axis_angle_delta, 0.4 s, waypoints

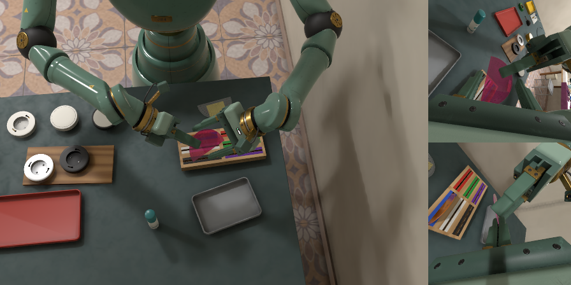R 555 107 162, 19 82 -54, 35 45 82, 0. L 549 134 162, 7 -79 -61, -68 -49 55, 68. Camera 1023 150 1191, -42 0 -91, -2 100 1

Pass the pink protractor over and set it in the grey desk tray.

right position: 0.0 0.0 0.0; gripper: 0.0
left position: 0.0 0.1 0.0; rotation: -0.11 0.91 -0.40 0.1; gripper: 5.6
